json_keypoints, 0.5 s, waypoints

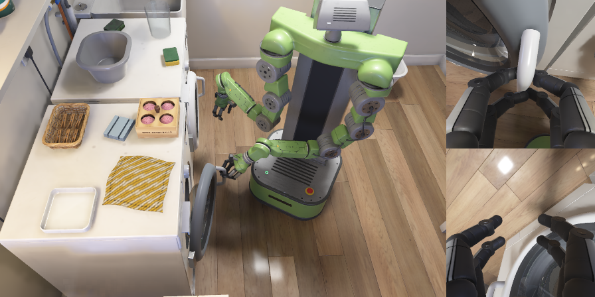R 9 -482 429, 0 -3 -100, 99 -17 0, 50, tips 18 -33 146, 18 33 147, -18 33 147, -18 -33 146. L 391 -265 464, 41 -55 -72, -80 -59 0, 0, tips 19 11 144, 18 -4 143, -18 5 137, -18 14 146. Base. Camera 1233 181 1914, -54 -29 -79, -48 88 0
{"right": {"points": [9.9, -478.4, 549.0, -25.3, -476.1, 429.1, 44.1, -488.2, 429.1], "thumb": [18.4, -33.5, 146.4], "index": [18.4, 32.9, 146.9], "middle": [-18.4, 32.9, 146.9], "ring": [-18.4, -32.8, 146.3]}, "left": {"points": [341.2, -198.0, 551.0, 382.6, -270.6, 464.2, 398.7, -258.7, 464.3], "thumb": [18.9, 10.9, 144.1], "index": [18.4, -4.3, 142.7], "middle": [-18.4, 5.3, 137.1], "ring": [-18.4, 14.5, 146.1]}, "base": [0.0, 0.0, 0.000]}

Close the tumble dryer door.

{"right": {"points": [10.1, -478.3, 549.0, -25.3, -476.1, 429.1, 44.2, -488.1, 429.1], "index": [18.4, 33.2, 147.0], "middle": [-18.4, 33.3, 147.0], "ring": [-18.4, -33.5, 147.0]}, "left": {"points": [368.8, -271.7, 545.2, 404.6, -353.8, 464.5, 425.3, -341.2, 464.5], "thumb": [18.6, 14.1, 145.3], "index": [18.4, -7.7, 144.3], "middle": [-18.4, -9.5, 146.3], "ring": [-18.4, 7.4, 144.8]}, "base": [-0.2, 0.3, 0.001]}
